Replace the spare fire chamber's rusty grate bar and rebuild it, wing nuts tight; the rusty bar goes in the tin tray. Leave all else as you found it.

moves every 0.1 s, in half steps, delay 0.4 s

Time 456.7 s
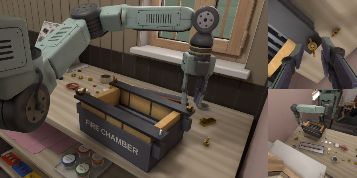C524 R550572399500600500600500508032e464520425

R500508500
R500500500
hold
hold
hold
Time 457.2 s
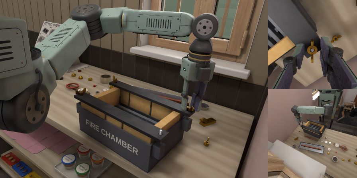C524 R550577399500600500597500523025e464521426

hold
hold
hold
R501500501500530500500
R503500500500562500500
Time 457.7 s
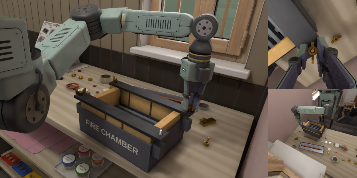C524 R550577399500600500597500523016e464521426

R503500500500580500500
R501500499499580499500
R500500500499580499500
R500500500500582500500
R500500500500580500500
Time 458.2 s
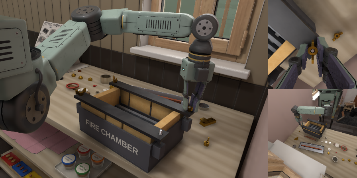C524 R550577399500600500600500504016e464523426

R500500500500578500500
R500500500500580500500
R500500500500578500500
R500500500500578500500e506524505
R500500500500580500500
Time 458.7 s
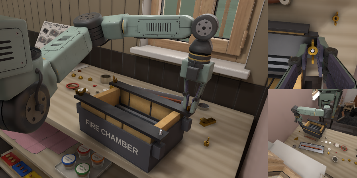C524 R550577399500600500579500438016e465528428

R500500500500580500500e499504501
R499500501500580500500e494486497
R499498501500580500500
R499498501500578500500
R500498500500560500500
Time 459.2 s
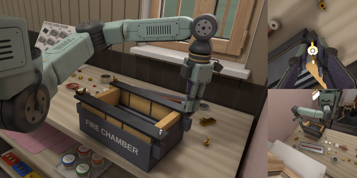C524 R550577399500600500521500402015e466533429

R500498500500540500500
R500498500500530500500
R499500501500528500500
R499500501500528500500
R499500501500528500500e499490499
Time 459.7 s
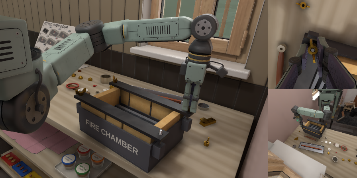C524 R550577399500600500458500409016e466533429

R500498500501528501500e496476496
R500498500501528501500
R499498501500528500500
R500500500500498500500
hold
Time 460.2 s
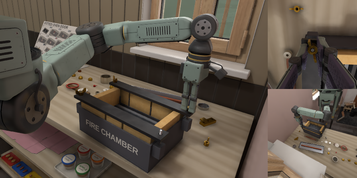C524 R550577399500600500438500422015e466533429

hold
R500500500500498500500
hold
R500500500500498500512
hold
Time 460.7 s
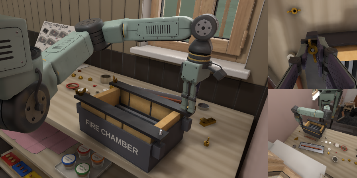C524 R550577399500600500430500428015e466531429

hold
hold
hold
hold
R500484500
R500466500
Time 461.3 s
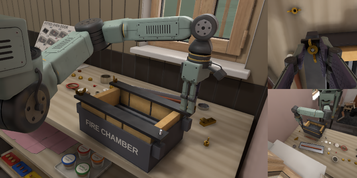C524 R550577399500600500431500428028e466531429

R500444500500498500500
R500434500500494500505
R507438498500474500500
R514452500501452501500
R527464498500438500500
R537472496500434500500
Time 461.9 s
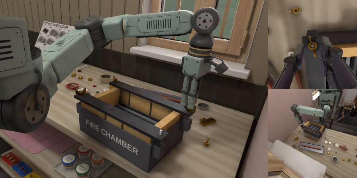C524 R550571399500600500432500427027e466528428

R545486496500430500500
R548502496500430500500
R544520497500430500500
R535532498500432500500
R530540498501430499500
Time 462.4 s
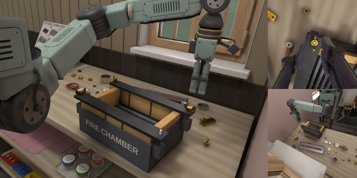C524 R555559398500600500466500406032e470519423

R524544498501430499500
R523546499501430499500
R521548498499432499500
R518546498499434499500e516526504
R516546498500438500500e517540508
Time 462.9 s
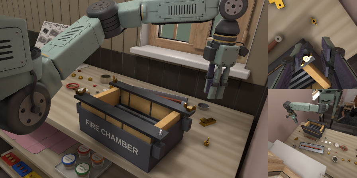C524 R565564397499600500526500404032e478517418

R510556498501458499500e512540511
R503572500501480499500
R499592501
R499598501
R500580500
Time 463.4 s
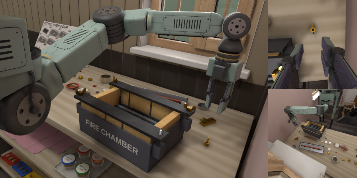C524 R570576397500600500576500435032e482522418

R500556500
R500524500500500500500
hold
hold
hold
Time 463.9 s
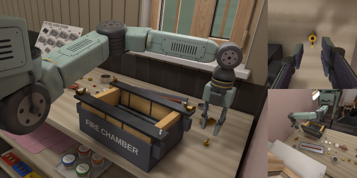C524 R570597397500600500582500442032e483532421

R500500500
R501510501
R501530501
R501544501500502500500
R500550503
R500538500
R500520500
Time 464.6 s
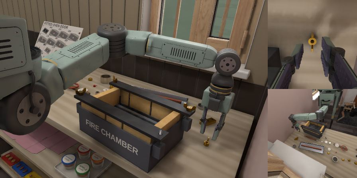C524 R570601397500600500582500442032e484534422

hold
hold
R500500500500500500468
R500500500
hold
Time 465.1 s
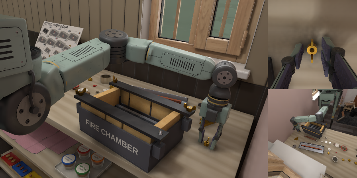C524 R571611397500600500581500441032e484539422

hold
hold
hold
hold
hold
hold
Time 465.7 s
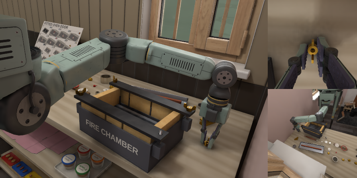C524 R571611397500600500581500441016e484539422

hold
R500482500
R500462500
R500426500
R499400499
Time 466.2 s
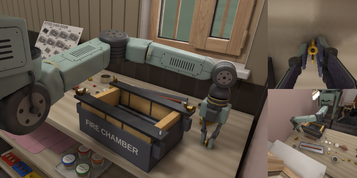C524 R571611397500600500581500442016e484539422

R493382496
R484382488
R471392478499502501500
R454404467
R429430453500502500500
